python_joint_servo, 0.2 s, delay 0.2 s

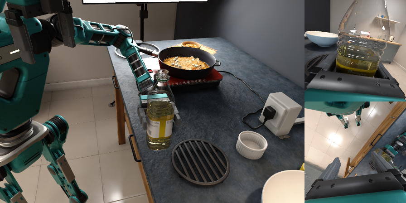R joints 130 12 -80 96 -48 101 -88, 283 19 1266, 0 0 -100, 0 100 0, 94. L joints 24 73 -55 111 -147 -24 29, 469 206 1011, 66 -75 1, -75 -66 0, 94. Torso joints 240. Camera 680 -266 1446, -38 73 -57, 87 49 4
right.servo_j([2.275, 0.204, -1.405, 1.674, -0.837, 1.758, -1.538])
right.gripper.move(0.094)
left.servo_j([0.426, 1.279, -0.952, 1.938, -2.569, -0.417, 0.509])
left.gripper.move(0.094)
torso.move(0.240)

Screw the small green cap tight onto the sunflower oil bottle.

right.servo_j([2.205, 0.244, -1.387, 1.699, -0.835, 1.684, -1.554])
left.servo_j([0.351, 1.405, -0.938, 1.970, -2.516, -0.510, 0.477])
